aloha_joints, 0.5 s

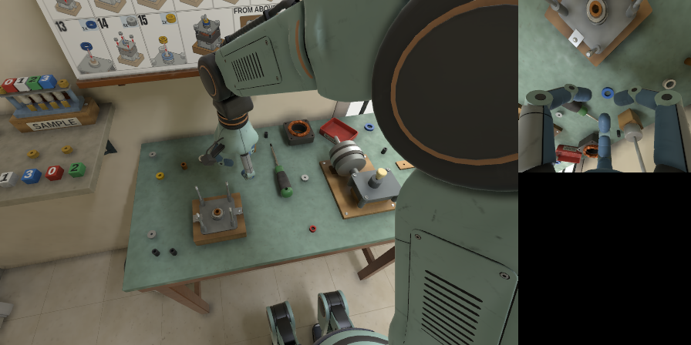R joints -23 13 100 -6 58 10, 421 171 96, -1 -2 -100, 96 27 -1, 35, tips 0 -29 136, 20 11 130, -21 12 130. Torso joints 150. Base. Camera 54 195 571, 57 -12 -81, -20 -98 0
[-0.397, 0.222, 1.745, -0.105, 1.009, 0.176, 0.24, 0.000, -0.029, 0.136, 0.020, 0.011, 0.130, -0.021, 0.012, 0.130, 0.150, 0.000, 0.000, 0.000]

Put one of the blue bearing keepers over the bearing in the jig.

[-0.333, 0.297, 1.738, -0.085, 0.924, 0.179, 0.17, 0.000, -0.029, 0.132, 0.020, 0.012, 0.131, -0.021, 0.011, 0.131, 0.150, 0.000, 0.000, 0.000]
